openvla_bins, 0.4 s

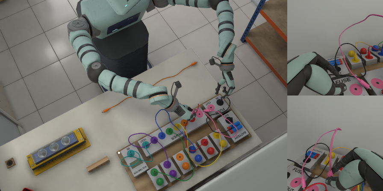R 212 72 1261, 55 1 83, 50 80 -34, 2, tips 11 28 104, 13 48 106, 5 37 55. L 348 -3 1331, -40 73 55, -64 -65 41, 10, tips 13 -23 104, 13 -55 105, 5 -36 62. Base. Camera 2180, -1 -39 -92

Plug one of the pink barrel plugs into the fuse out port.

128 128 128 128 128 128 0 128 128 128 128 128 128 128 128 128 128 129 126 127 134 129 35 128 129 129 128 127 128 128 128 128 128 128 128
